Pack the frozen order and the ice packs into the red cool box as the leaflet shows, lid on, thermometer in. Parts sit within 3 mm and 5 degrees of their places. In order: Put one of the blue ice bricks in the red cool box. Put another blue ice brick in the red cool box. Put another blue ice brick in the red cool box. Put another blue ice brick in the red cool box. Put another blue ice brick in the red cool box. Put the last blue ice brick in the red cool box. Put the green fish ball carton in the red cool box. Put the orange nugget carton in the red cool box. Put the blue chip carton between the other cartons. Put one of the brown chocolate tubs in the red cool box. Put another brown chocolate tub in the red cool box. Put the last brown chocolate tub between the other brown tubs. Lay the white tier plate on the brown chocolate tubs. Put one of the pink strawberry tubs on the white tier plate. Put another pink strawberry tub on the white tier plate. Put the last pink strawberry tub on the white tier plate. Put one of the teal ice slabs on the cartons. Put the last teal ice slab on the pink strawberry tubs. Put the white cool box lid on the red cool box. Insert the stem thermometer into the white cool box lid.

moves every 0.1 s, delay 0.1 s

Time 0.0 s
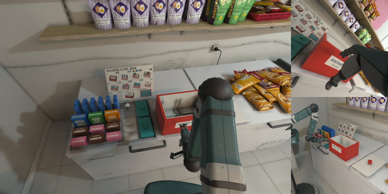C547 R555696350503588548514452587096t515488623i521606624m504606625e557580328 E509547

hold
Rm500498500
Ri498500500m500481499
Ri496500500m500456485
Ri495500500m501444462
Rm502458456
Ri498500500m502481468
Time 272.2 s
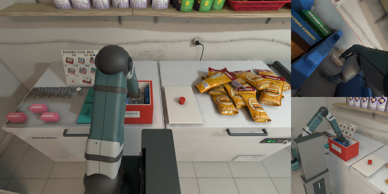C548 R485683407509600500501500600048t515504624i515591626m506543571e478557333 E410548

R500452500
R500451500
R499455499m500500501
R495466494501500500500
R490478488503500501500
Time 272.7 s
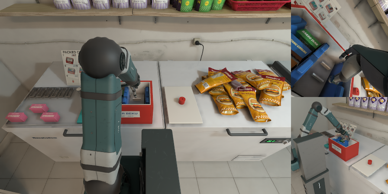C548 R484659407509600501501499600049t515503624i515591626m506543574e476545318 E410548

R482488478505500502500
R476494470507500503500
R473496466508500504500
R473497467508500505500
R478498475506500504500
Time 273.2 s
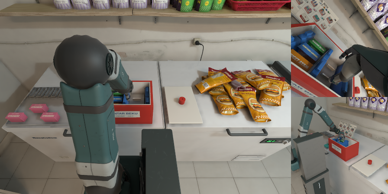C548 R473654393504599513501487599049t515503624i515591626m506543574e472538304 E410548

R485499484504500503500
R492500492
hold
hold
hold
B502500500
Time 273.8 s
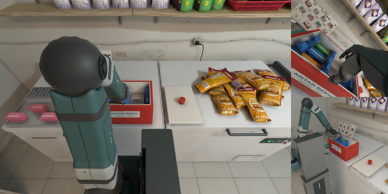C548 R468654387500598518502482598049t515503624i515591626m506543574e470536298 E410548

B507500500
B515500500
B524500500
B532500500
B539500501
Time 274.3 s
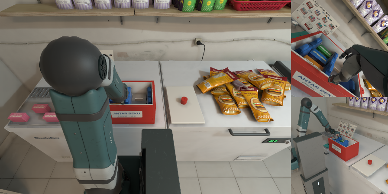C548 R468654387500598518502482598049t515503624i515591626m506543574e470536298 E410548

B546500501
B552500501
B558500501
B563500501
B566500501
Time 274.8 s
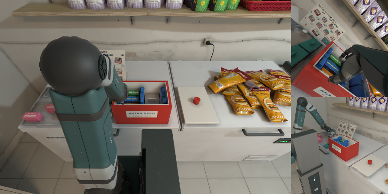C548 R468654387500598518501482598049t515503624i515591626m506543574e470536298 E410548

B568500501
B570500501
B572500501
B572500501
B570500501
